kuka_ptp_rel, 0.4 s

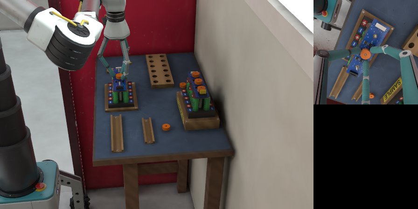R joints 57 32 -83 120 60 -94 89, 434 -30 98, 0 1 -100, 100 -6 0, 28, tips 0 -19 199, 17 8 199, -19 12 200. Torso joints 454. Camera 410 -1320 804, 10 83 -55, 99 -12 -1

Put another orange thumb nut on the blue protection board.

PTP_REL {A1 1.14, A2 0.05, A3 1.06, A4 0.89, A5 1.71, A6 -1.28, A7 0.39}
GRIP(31.7)
SET_thumb({thumb_x 0.0, thumb_y -2.8, thumb_z 1.1})
SET_index({index_x 1.8, index_y 1.8, index_z 1.0})
